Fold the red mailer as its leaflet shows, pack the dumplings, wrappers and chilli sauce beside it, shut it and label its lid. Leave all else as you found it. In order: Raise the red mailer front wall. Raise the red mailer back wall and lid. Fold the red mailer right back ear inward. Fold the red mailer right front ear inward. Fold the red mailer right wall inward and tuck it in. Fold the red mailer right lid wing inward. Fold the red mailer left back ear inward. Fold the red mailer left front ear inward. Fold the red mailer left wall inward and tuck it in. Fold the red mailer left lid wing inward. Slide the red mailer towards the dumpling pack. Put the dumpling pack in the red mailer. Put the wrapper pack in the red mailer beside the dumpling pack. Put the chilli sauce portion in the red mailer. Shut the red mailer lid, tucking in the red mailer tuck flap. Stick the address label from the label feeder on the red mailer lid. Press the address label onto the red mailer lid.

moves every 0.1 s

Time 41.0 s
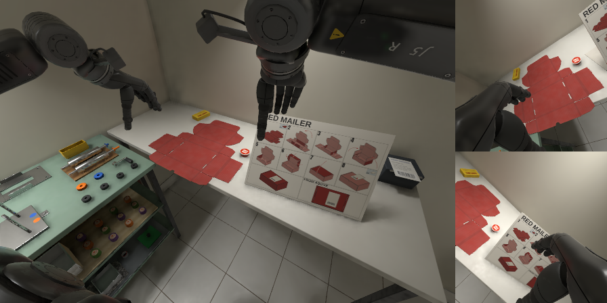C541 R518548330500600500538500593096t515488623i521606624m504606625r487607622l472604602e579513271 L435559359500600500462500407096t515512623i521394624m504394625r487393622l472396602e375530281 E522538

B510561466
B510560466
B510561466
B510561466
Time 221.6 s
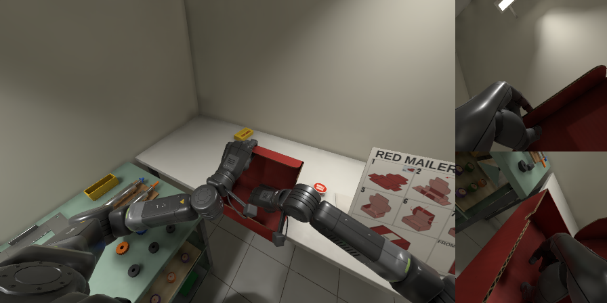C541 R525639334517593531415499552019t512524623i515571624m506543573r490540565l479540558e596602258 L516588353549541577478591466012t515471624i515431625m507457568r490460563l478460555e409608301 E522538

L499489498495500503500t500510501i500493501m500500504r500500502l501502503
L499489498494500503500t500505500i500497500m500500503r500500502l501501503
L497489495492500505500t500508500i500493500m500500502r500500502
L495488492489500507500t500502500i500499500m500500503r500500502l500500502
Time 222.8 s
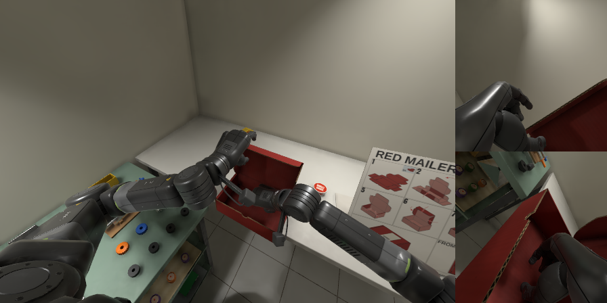C541 R525639334517593531415499552019t512523623i515571624m506543573r490540565l479540558e596602258 L512581347541564565466577446033t515486624i515420625m507457574r490460566l478462559e410597310 E522538

R505508516501500498500
R507508527502500497500
R509509534503500497500t500497501
R509509537504499497500
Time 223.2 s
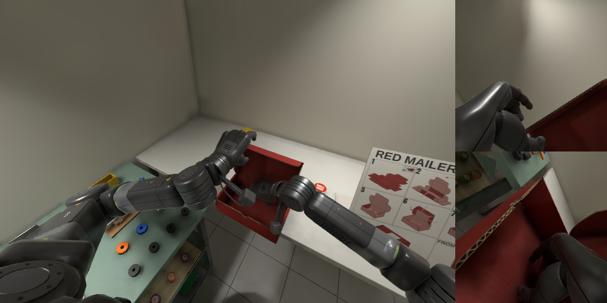C541 R527639344521592534414500552027t514517624i515574625m506543573r490540565l479540558e593600262 L512581347541564565466577446033t515486624i515420625m507457574r490460566l478462559e410597311 E522538

R510509538505499497500
R509509537505499497500
R509508536504500497500
R509508537504500497500
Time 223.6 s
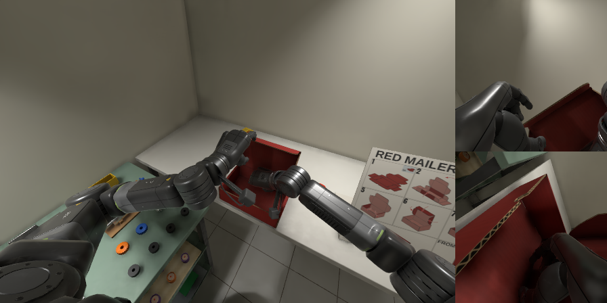C541 R529639358524588541414500550028t513517624i514575625m506543573r491540565l479540558e588597267 L512581347541564565466577446033t515486624i515420625m507457574r490460566l478462559e410597311 E522538

R509508536504500497500
R508508537504499497500
R508508536504499497500
R509508536504500497500
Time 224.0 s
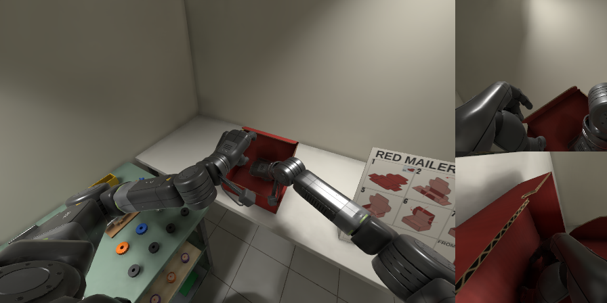C541 R531639372526584547413499549028t512517624i514575625m506543573r491540565l479540558e582594273 L512581347541564565466577446033t515486624i515420625m507457574r490460566l478462559e410597310 E522538

R509508536504500497500
R509508536504500496500
R508508535504500496500e470483518
R507508530503500497500e471481517
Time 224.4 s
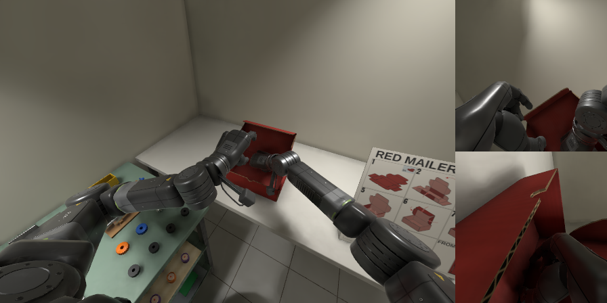C541 R533640386529580553413499549028t512517624i514575625m506543573r491540565l479540558e572590279 L512581347541564565466577446033t515486624i515420625m507457574r490460566l478462559e410598311 E522538

R507505525502500498500e472481515 L499500502499501501500
R504493515499501500500e484480512 L489498506497503504500
R500478506495501502500e497475510 L478495511495504507500
R494459494493501504500e514471507 L471493513493505509500
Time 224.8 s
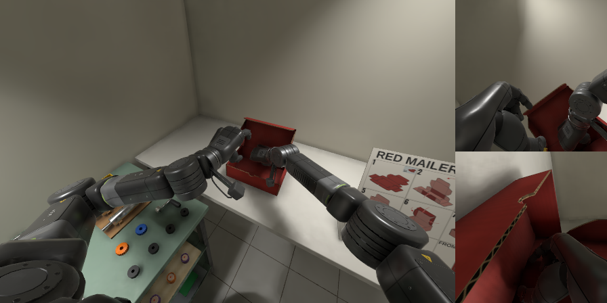C541 R533635390529581551413500549028t514517624i515576625m506543573r490540565l479540558e566581283 L506580349540569560459572444033t515486624i515420625m507457574r490460566l478462559e403592309 E522538

R489448482492501505500t501499500i500501500m500500502r500500501l500500502e525471502 L468492511493506510500
R490449470491501505500e532474497 L468491510493506510500
R494456462490500505500m500500501l500499501e534478494 L469492510493506510500
R500471453491500505500e541486487 L469493512493506509500
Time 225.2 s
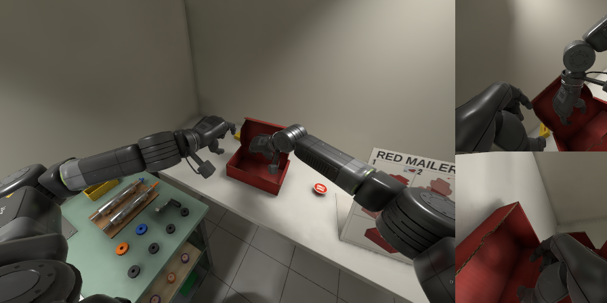C541 R530617379524588541413500550029t515516624i515577625m506543574r491540566l479539560e578571283 L493578353534580550446560441033t515486624i515420625m507457574r490460566l478462559e389576305 E522538

R505484447491501506500 L469493513492506509500
R509494441491501505500 L469493513492506509500
R510494440492501505500e540506474 L469492512492506510500
R509495439492500505500e538507472 L468493512493506510500
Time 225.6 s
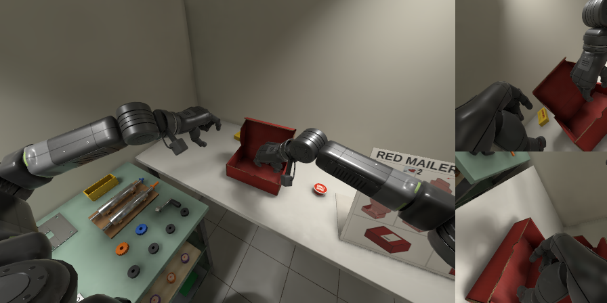C541 R532615357518593532414500551029t515516624i515577625m506543574r491540566l479539560e595570274 L481576359527588539434546441033t515486624i515420625m507457574r490460566l478462559e381565298 E522538

R509495440492500505500e535505472 L468493512493506509500
R509496441491500505500e532501472 L469494512493506509500
R509496441491501505500 L470493512493506509500
R509495441491501505500 L470494512492506510500
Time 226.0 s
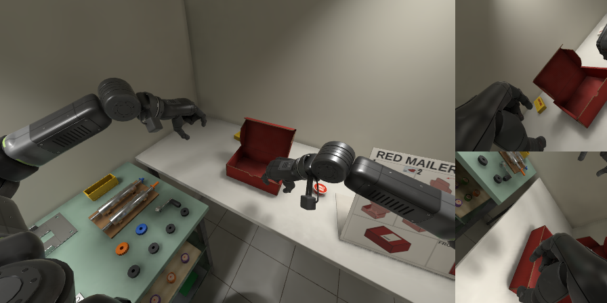C541 R535613334513597522414500552029t515516624i515577625m506543574r491540566l479539560e608571263 L468574364519594529425533442033t515486624i515420625m507457574r490460566l478462559e379561296 E522538

R510496440492501505500 L470494512492506510500
R509495440492500505500 L470493511493507510500
R509496441492500505500 L470493511493507510500
R509495441491500505500 L470494512493506510500
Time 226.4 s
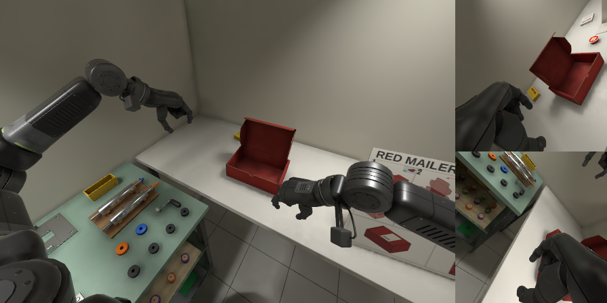C541 R539612311507599512415499552029t515516624i515577625m506543574r491540566l479539560e618572250 L455572368508598518417517447033t515486624i515420625m507457574r490460566l478462559e380560298 E522538

R509496441491501505500e522494462 L470494513493506510500
R509496441491501505500 L470494513493506510500
R509496444492501505500 L471494511493506509500
R506497462 L481496506496503506500
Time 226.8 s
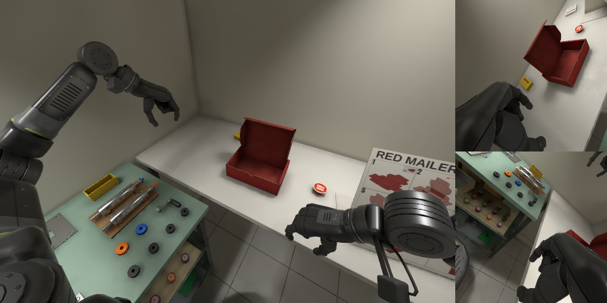C541 R541610289500600501416500554029t515516624i515577625m506543574r491540566l479539560e626570235 L443570373498600508412502453033t515486624i515420625m507457574r490460566l478462559e385560304 E522538

L492498502498501503500
hold
L501499500500500501500
hold
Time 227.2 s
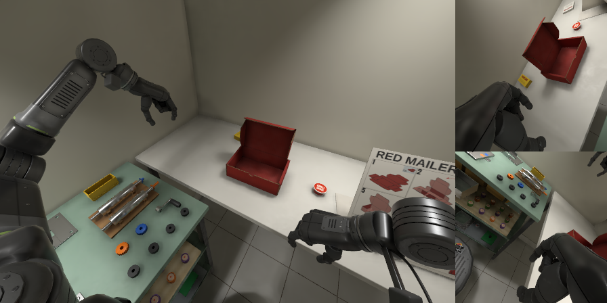C541 R542610287500600500416500553029t515516624i515577625m506543574r491540566l479539560e627569232 L442570373496600507412500453033t515486624i515420625m507457574r490460566l478462559e386560305 E522538

hold
R501499499 Lt500501500i500498500m500500501
L501499499t500506501i502492501m499499512
Lt500515501i505484501m498486534
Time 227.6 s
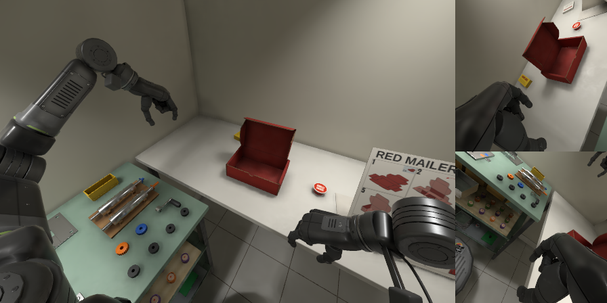C541 R542610287500600500415500553029t515516624i515577625m506543574r491540566l479539560e627569232 L442570373496600507412500453040t515491625i516414626m506457583r490460566l478462559e386560305 E522538

Lt500521499i506479499m499456546
L501499499t501518497i506486498m501443535
Li504491498m502455515
Lt500505499m501476502
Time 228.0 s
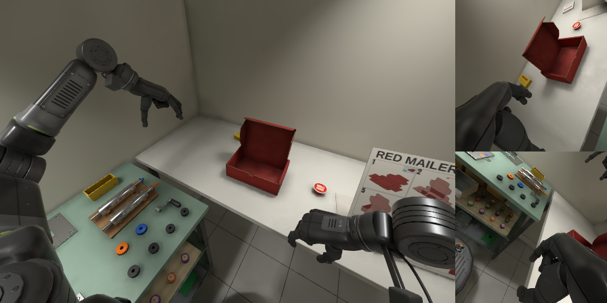C541 R542610287500600500415500553029t515516624i515577625m506543574r491540566l479539560e627569232 L442570373496600507412500453096t515511623i523395624m506399626r490460566l478462559e386560305 E522538

Lm500491499
Lm500497499
B501500499
B506500491
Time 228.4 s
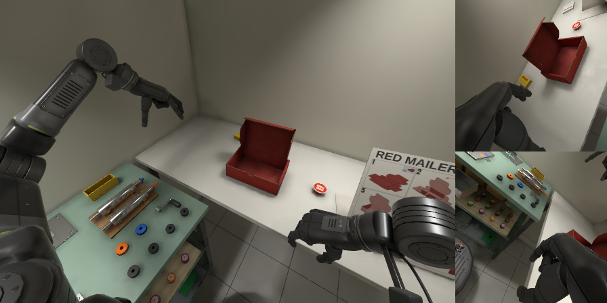C541 R542610287500600501415500553029t515516624i515577625m506543574r491540566l479539560e627569232 L442570373496600508412500453096t515512623i523394624m506394625r490460566l478462559e386560305 E522538

B515499478
B525499463
B533498451
B541497440
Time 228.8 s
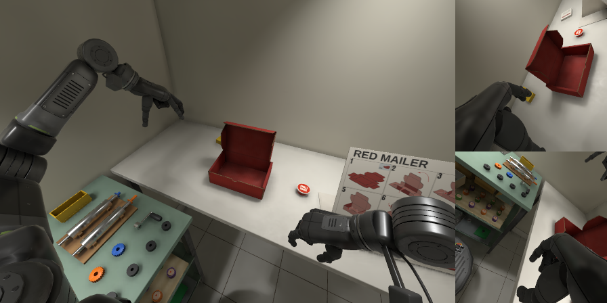C541 R542610288500600501416500553029t515516624i515577625m506543574r491540566l479539560e626570233 L443570374496600508412500453096t515512623i523394624m506394625r490460566l478462559e384560302 E522538

B546496432
B549496426
B550496424
B549496427
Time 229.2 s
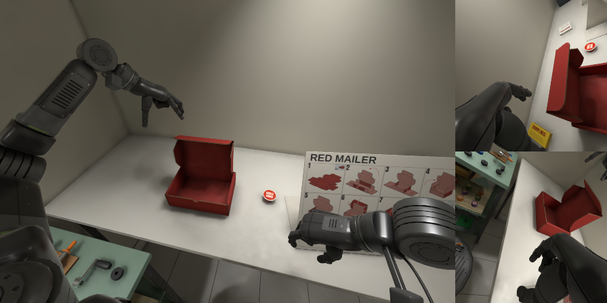C541 R542610287500600500416500553029t515516624i515577625m506543574r491540566l479539560e626569232 L442570373496600507412500453096t515512623i523394624m506394625r490460566l478462559e383560299 E522538

B546496432
B541496439
B534497450
B525499462
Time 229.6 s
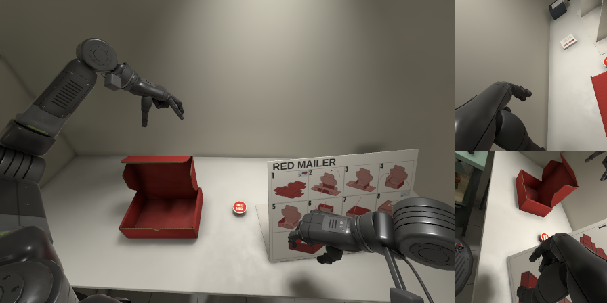C541 R541610286500600500416500553029t515516624i515577625m506543574r491540566l479539560e625569231 L442570373496600507412499453096t515512623i523394624m506394625r490460566l478462559e383560301 E522538

B515500477
hold
hold
hold
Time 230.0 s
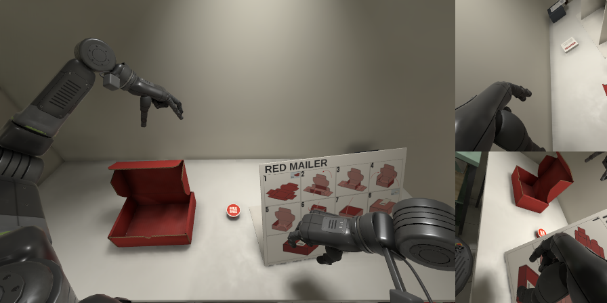C541 R541610287500600501415500553029t515516624i515577625m506543574r491540566l479539560e627569231 L442570373496600508412500453096t515512623i523394624m506394625r490460566l478462559e385560305 E522538

hold
hold
hold
hold
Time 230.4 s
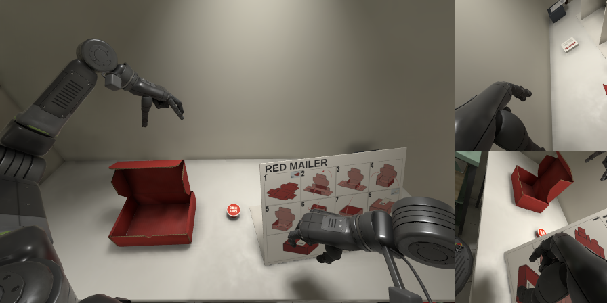C541 R542610287500600500415500553029t515516624i515577625m506543574r491540566l479539560e626569231 L442570373496600507412500453096t515512623i523394624m506394625r490460566l478462559e386560305 E522538

hold
L497499498501501500500
L482503500503507501500
L465507501505514501500
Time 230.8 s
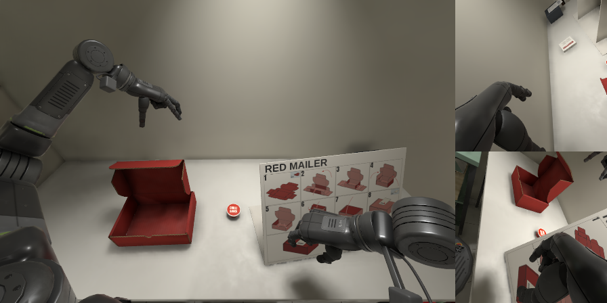C541 R542610287500600500415500553029t515516624i515577625m506543574r491540566l479539560e626569232 L438571374496599510409500458096t515512623i523394624m506394625r490460566l478462559e385560304 E522538

L453510502507518501500
L450510501508519501500
L450510501508520502500
L451511502508520502500t500499500i500501500m500501500
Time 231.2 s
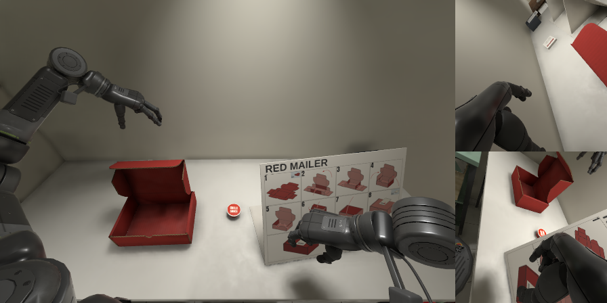C541 R542610287500600500415500553029t515516624i515577625m506543574r491540566l479539560e627569232 L419575375498598521401502483096t515512623i523394624m506394625r490460566l478462559e380559297 E522538

L452515503508520502500
L453522503508519502500t500498501i500502501m500503500
L458533502507516501500
L465542502505513501500t500496501i500504501m500502500
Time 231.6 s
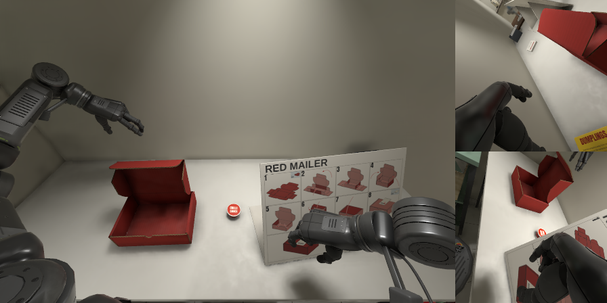C541 R542610287500600500415500553029t515516624i515577625m506543574r491540566l479539560e627569232 L402586376503595530400501506096t515510624i523396625m506397625r490460566l478462559e378560295 E522538

L475549502503510501500t500495501i500503501
L484552503502507501500t500489502i500504501m500504500r500500499l501499499
L489554503502504501500t500497500i500504500m500505500r500499500l501499500
L490554502502503500500t500498500i501500500m500501500r500499500
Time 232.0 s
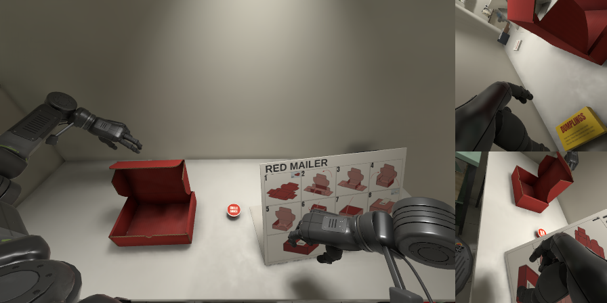C541 R542610287500600500415500553029t515516624i515577625m506543574r491540566l479539560e627569231 L395607378505594533401500515086t515502625i523402626m506401625r490459566l479461559e378563294 E522538

L490553502502504500500t500491501i500503501m500505501r500500499l500500499e506513507
L491549502501504500500t500499500i500503500m500504500r500501500l500500501
L494532501i500502499m500504500
Li500500499r500500501l500500501
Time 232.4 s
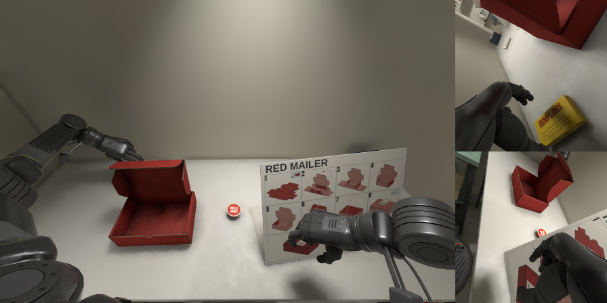C541 R542610287500600500415500553029t515516624i515577625m506543574r491540566l479539560e627569231 L392623379507594533402501519081t515501625i524404626m506405625r490460566l479461560e381569297 E522538

Lt500499500i500498500m500502500
Lt500488501i500504501m500507500r500499498l500500498
Lt500499500i500501500m500501500r500500499l501500500
Lt500492500i500506500m500504500r500500498l500500499
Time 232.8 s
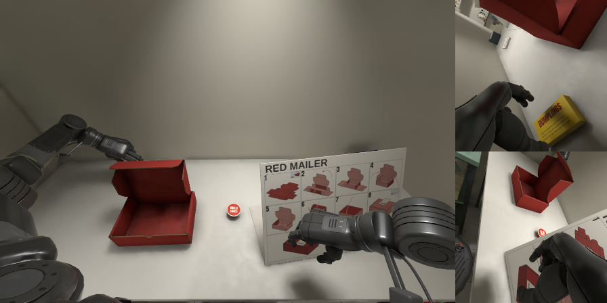C541 R542610287500600500416500553029t515516624i515577625m506543574r491540566l479539560e627569232 L391623379507594533402500519074t515496625i524406626m506408626r490460565l479461559e381569297 E522538

Lt500507499i500499499m500496500r500500501l500500501
L501498499
L501498498
hold
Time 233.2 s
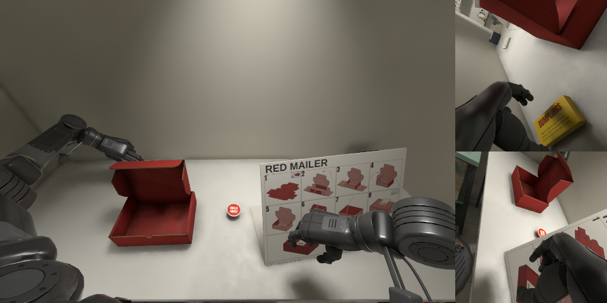C541 R542610287500600500415500553029t515516624i515577625m506543574r491540566l479539560e627569231 L392623378507594533402500519081t515501625i524405625m506405626r490460566l479461560e381569297 E522538

hold
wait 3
Le501506501
Le503513500
hold
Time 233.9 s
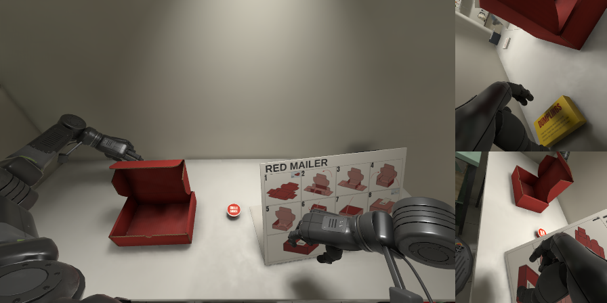C541 R542610287500600500415500553029t515516624i515577625m506543574r491540566l479539560e627569232 L391623378507594533402500519081t515501625i524405625m506405626r490460566l479461560e381571297 E522538

Le504513500
L501498500e505514501
Le506516501
Le506514502
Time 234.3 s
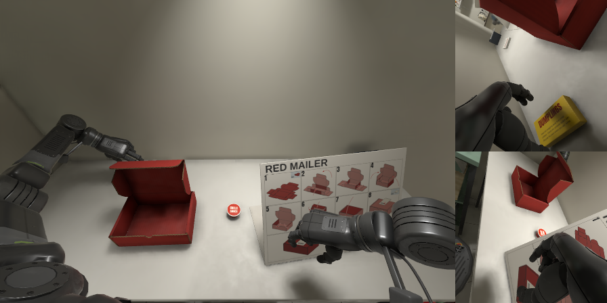C541 R542610287500600500415500553029t515516624i515577625m506543574r491540566l479539560e627569232 L392623378507594533402500519081t515501625i524405625m506405626r490460566l479461560e383576297 E522538

Le507514502
Le507513502
hold
hold
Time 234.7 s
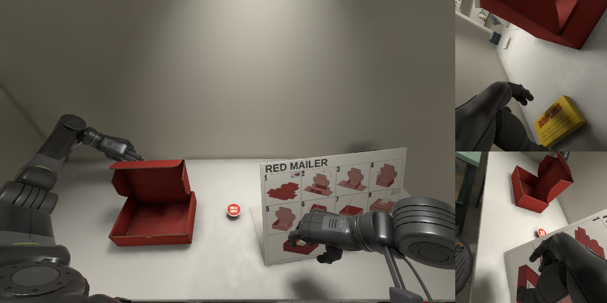C541 R542610287500600500415500553029t515516624i515577625m506543574r491540566l479539560e627569231 L392623378507594533402501519081t515501625i524405625m506405626r490460566l479461560e385580298 E522538

hold
L501517499i500501500m500501500
L502535500t500498500i500502500
L502541500t500493501i500504501m500503500r500500498l500500498
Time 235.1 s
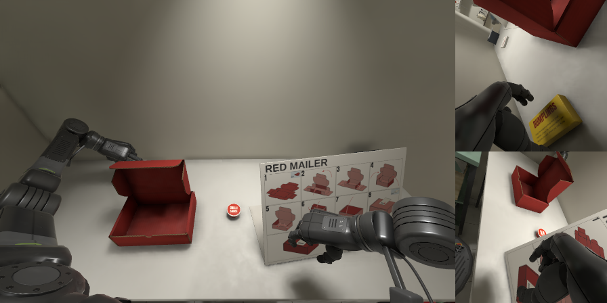C541 R542610287500600501415500553029t515516624i515577625m506543574r491540566l479539560e627569232 L392629378507594533402500519080t515501625i524406625m506406626r490460566l479461560e386583298 E522538

L502531500t500497500i500503500r500500501l501500500
L501516499t500498500i500502500r500501500
Lt500502500i500500499r500500501l500500501
L500499499t500499500i500501500m500502500
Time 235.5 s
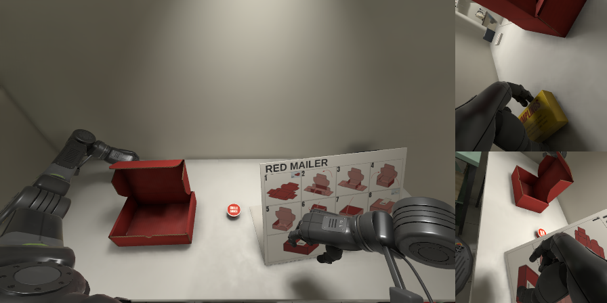C541 R542610287500600500415500553029t515516624i515577625m506543574r491540566l479539560e627569231 L392638378507594533402500519074t515497625i524409625m506408626r490460566l479461560e388586299 E522538

Lt500494500i500503500m500504499r500499498l500500498
Lt500498499i500505500m500504500r499500500l501500500
Lt500494499i500510500m500508500r500500501l500500501
Lt500491499i500512500m500512500l500500501
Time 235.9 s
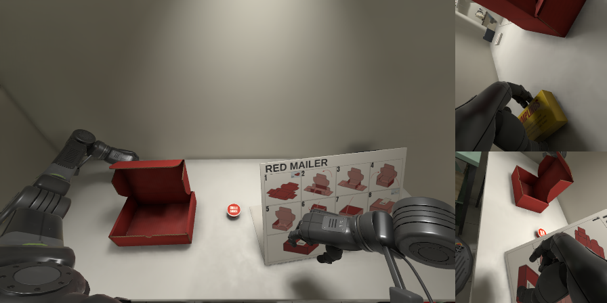C541 R542610287500600500416500553029t515516624i515577625m506543574r491540566l479539560e627569231 L392638378507594533402500519064t515493624i523415625m506414625r490460566l479461559e388586299 E522538

Lt500490500i500505500m500506500
Lt500501500i500499500m500505500
Lt500496500i500502500m500501500r500500499
Lt500492500i500505500m500503499r500500497l500500498
Lt501487499i500506499m500505498l501500497
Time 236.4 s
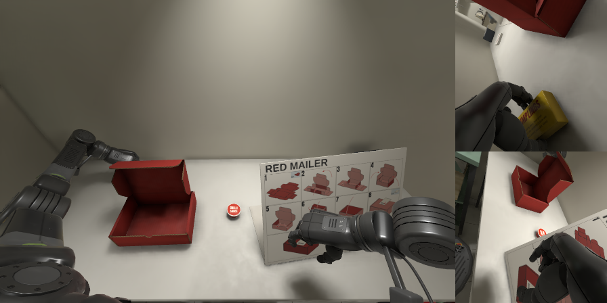C541 R542610287500600500415500553029t515516624i515577625m506543574r491540566l479539560e627569232 L392638378507594533402500519055t515489624i524420626m506420625r490460565l479461559e388586299 E522538

Lm500505499r500500497
L501497499t501487499i499507499m500506499r500500497l501499497
L501488499r500500497
L501478499r500500497l500500498
